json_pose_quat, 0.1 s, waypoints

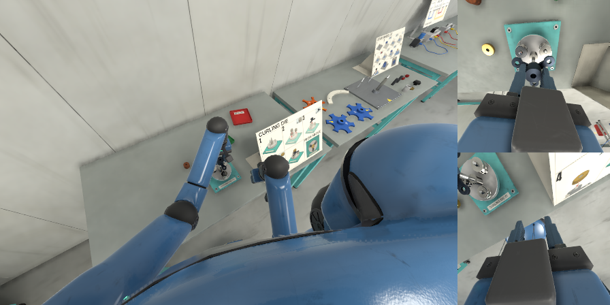R 340 -270 159, 29 -6 -96, -20 -98 0, 44. L 499 -152 147, 0 0 -100, -9 -100 0, 32. Base. Camera 96 -28 820, 52 -22 -83, -39 -92 0
{"right": {"position": [0.340, -0.270, 0.159], "rotation": [0.016, 0.984, -0.097, 0.149], "gripper": 0.044}, "left": {"position": [0.499, -0.152, 0.147], "rotation": [0.000, 0.999, -0.045, 0.001], "gripper": 0.032}, "base": [0.000, 0.000, 0.000]}

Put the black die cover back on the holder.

{"left": {"position": [0.500, -0.152, 0.129], "rotation": [0.003, 0.999, -0.044, 0.003], "gripper": 0.000}}
